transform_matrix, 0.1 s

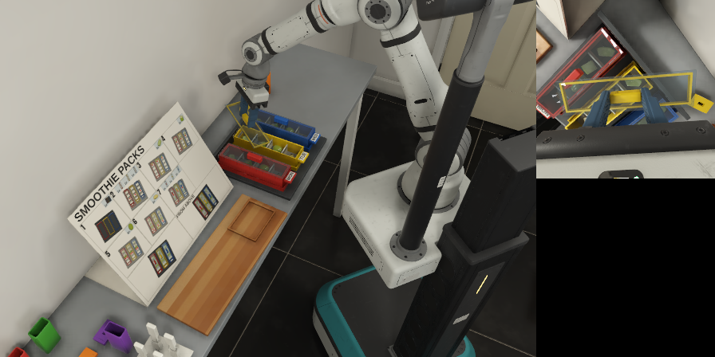R 444 372 981, -1 18 -98, 100 7 0, 43. Base. Camera -616 748 2003, 61 -25 -75, -38 -92 0
matrix: -0.065 0.998 -0.013 0.444 0.982 0.066 0.178 0.372 0.178 -0.001 -0.984 0.981; gripper: 0.043
base: 0.000 0.000 0.000

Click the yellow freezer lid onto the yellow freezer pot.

matrix: -0.378 0.923 -0.070 0.422 0.908 0.384 0.164 0.347 0.178 -0.001 -0.984 0.971; gripper: 0.030
